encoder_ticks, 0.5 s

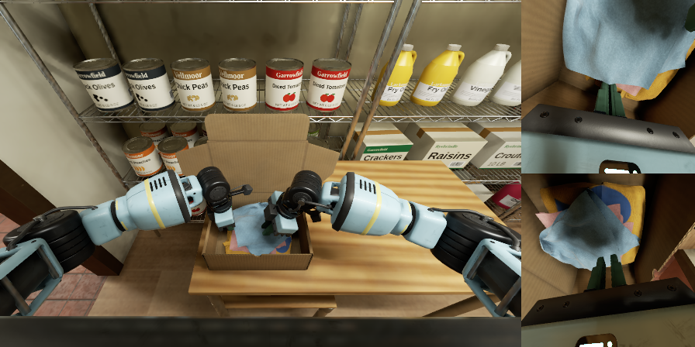R joints 68 28 -78 100 -111 68 149, 422 -17 901, 5 41 -91, -99 -13 -11, 11. L joints 67 27 -77 90 63 -81 -15, 459 100 859, 3 -10 -99, -97 -25 -1, 2. Torso joints 511. Base. Head 0 44. Camera 104 0 1440, 72 0 -69, 0 -100 0
2818,2362,1163,3185,779,2819,3745,11,2815,2350,1167,3067,2766,1124,1878,2,511,0,0,2048,2049,2548

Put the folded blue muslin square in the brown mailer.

2819,2359,1162,3181,781,2821,3745,11,2818,2356,1171,3069,2772,1121,1874,2,511,0,0,2048,2049,2548
